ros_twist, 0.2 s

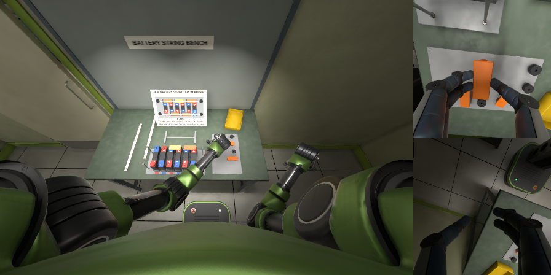R 372 -503 1050, 0 1 -100, -43 90 1, 40, tips 0 -29 146, 12 27 147, -12 28 147. L 514 -84 959, 0 0 -100, 100 0 0, 26, tips 0 22 145, 12 -22 146, -12 -22 147. Base. Head 0 60. Camera 101 -3 1834, 50 0 -87, 0 -100 0

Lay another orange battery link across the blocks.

right_twist: {linear: {x: 0.000, y: 0.000, z: 0.000}, angular: {x: 0.00, y: 0.00, z: 0.00}}
right_gripper: {position: 0.040}
right_thumb: {thumb_x: 0.000, thumb_y: 0.000, thumb_z: 0.000}
right_index: {index_x: 0.000, index_y: 0.000, index_z: 0.000}
right_middle: {middle_x: 0.000, middle_y: 0.000, middle_z: 0.000}
left_twist: {linear: {x: -0.083, y: 0.160, z: 0.199}, angular: {x: 0.00, y: 0.03, z: -0.15}}
left_gripper: {position: 0.012}
left_thumb: {thumb_x: 0.000, thumb_y: 0.000, thumb_z: 0.000}
left_index: {index_x: 0.000, index_y: 0.000, index_z: 0.000}
left_middle: {middle_x: 0.000, middle_y: 0.000, middle_z: 0.000}
cmd_vel: {linear: {x: 0.000, y: 0.000}, angular: {z: 0.00}}
head: {pan: 0.00, tilt: 0.00}
